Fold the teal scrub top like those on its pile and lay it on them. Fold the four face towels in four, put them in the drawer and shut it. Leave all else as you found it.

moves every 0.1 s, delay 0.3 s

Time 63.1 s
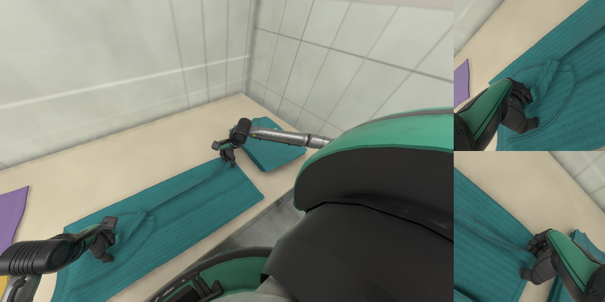C549 R504638349517596476446529579040t515519624i521574625m504574625r488575622l473577609e585569305 L413639265517595475554470421040t515481625i521425625m504426625r488425622l472423609e423600173 E466546

B495500500
B495500500
B494500500
B494500500
B495500500
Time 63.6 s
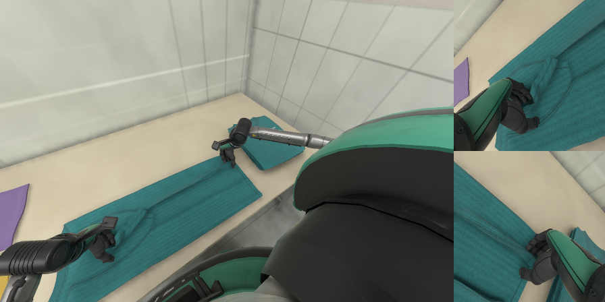C549 R504638349516596476446529579040t515519624i521574625m504574625r488575622l473577609e585569305 L413639265517596475554470421040t515481625i521425625m504426625r488425622l472423609e423600173 E466546

B495500500
B494501500
B494501500
B495500500
B495500500
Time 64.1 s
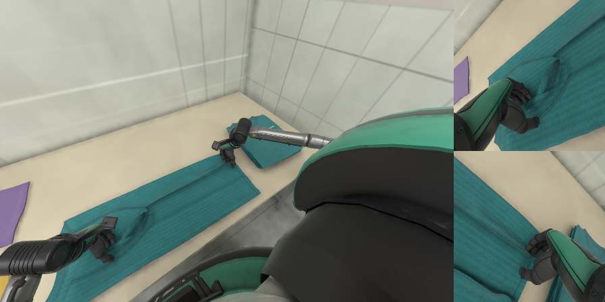C549 R504638349516596476446529579040t515519624i521574625m504574625r488575622l473577609e585569305 L413639265517595475554470421040t515481625i521425625m504426625r488425622l472423609e423600173 E466546

B495500500
L500500500 B495500500
B495500500
B495500500
B496500500
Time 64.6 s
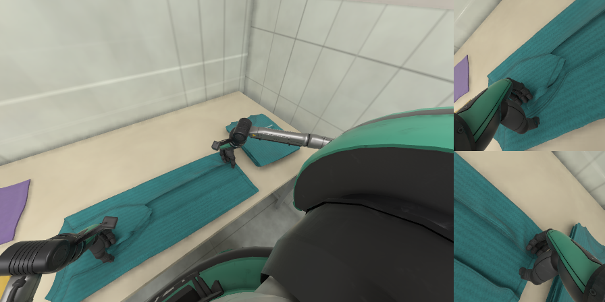C549 R504638349516596476446529579040t515519624i521574625m504574625r488575622l473577609e585569305 L413639265517596475554470421040t515481625i521425625m504426625r488425622l472423609e423600173 E466546

B496500500
B496500500
B497500500
B497501500
B497501500
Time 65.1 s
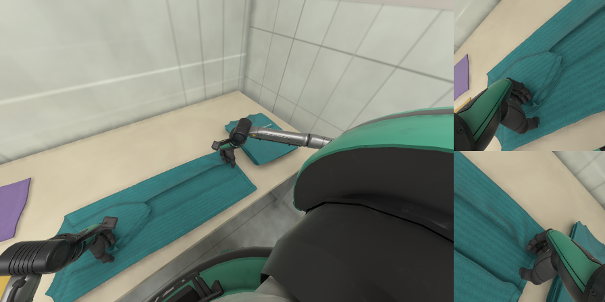C549 R504638349516596476446529579040t515519624i521574625m504574625r488575622l473577609e585569305 L413639264517595475554470421040t515481625i521425625m504426625r488425622l472423609e423600173 E466546

B497500500
hold
B498500500
hold
B499500500
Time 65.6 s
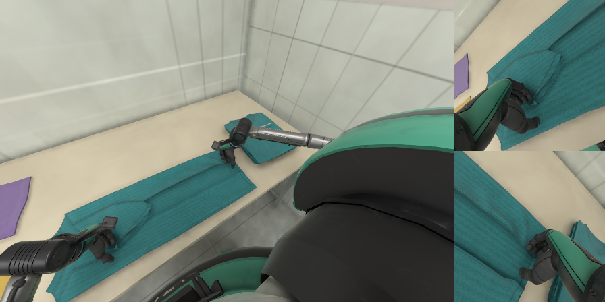C549 R504638350516596476446529579040t515519624i521574625m504574625r488575622l473577609e585569305 L413639265517596475554470421040t515481625i521425625m504426625r488425622l472423609e423600173 E466546

hold
hold
B496500500
B485500500
B474501500
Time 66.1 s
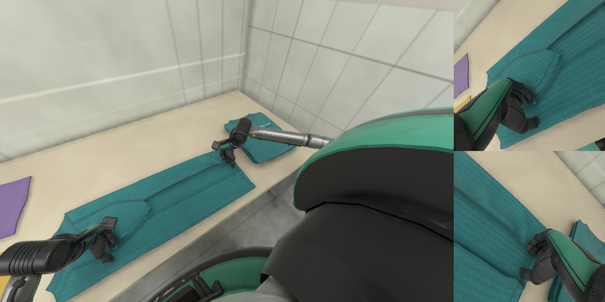C549 R504638349516596476446529579040t515519624i521574625m504574625r488575622l473577609e585569305 L413639265517596475554470421040t515481625i521425625m504426625r488425622l472423609e423600173 E466546

B471501500
B480501500
hold
hold
hold
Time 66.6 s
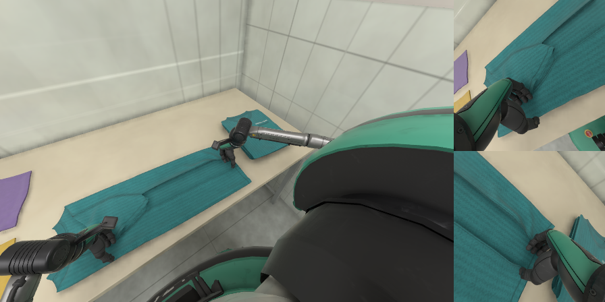C548 R504637350516596476446529579040t515519624i521574625m504574625r488575622l473577609e584569306 L412639265516596476554471421040t515481625i521425625m504426625r488425622l472423609e422600174 E466546

hold
hold
hold
hold
hold
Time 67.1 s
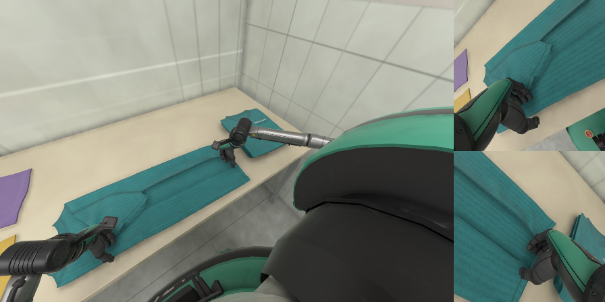C549 R504638349516596476446529579040t515519624i521574625m504574625r488575622l473577609e585569305 L413639264517595475554470421040t515481625i521425625m504426625r488425622l472423609e423600173 E466546

hold
hold
R496489498501500501500t500499500i500501500m500501500r500501500l500501500 L499488501502500501500t500501500m500499500r500499500
R491480498502500502500t500495500i500505500m500505500r500505500l500505500 L497478503504500503500t500505500i500495500m500495500r500495500l500495500
R487477498503500502500 L495475506505501503500
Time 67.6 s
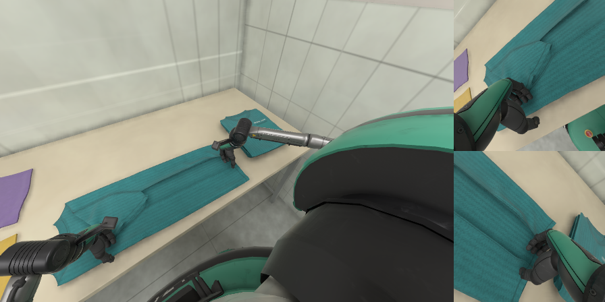C549 R504638349517596476446529579040t515519624i521574625m504574625r488575622l473577609e585569305 L413639264517595475554470421040t515481625i521425625m504426625r488425622l472423609e423600173 E466546

R484479496503501501500 L494477509505502502500
R476486493503502501500 L491485515504506502500
R468495490503502501500 L487494521503511501500
R464499488503503501500 L485500525502513500500
R462500487503503502500 L484500526503514500500
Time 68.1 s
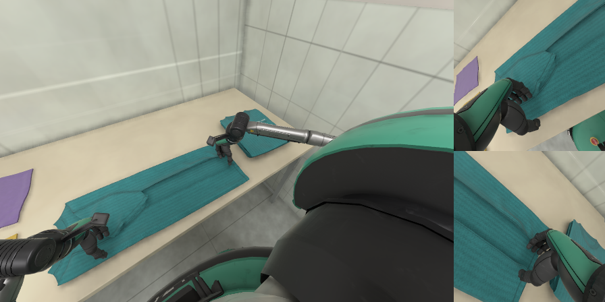C549 R496628348513597480446524581050t515515624i521579625m504579625r488580622l473582609e582569307 L409628270511598483552479417050t515486625i521420625m504421625r487421622l472418609e419599176 E466546

R460500486503503502500 L484500527504515500500
R459499486503503502500 L483500527504515500500
R458499485504504502500e463520498 L483500528504515500500
R458499485504504502500e462519497 L483499529504516500500
R458499485504503502500e462510502 L482499529504516500500
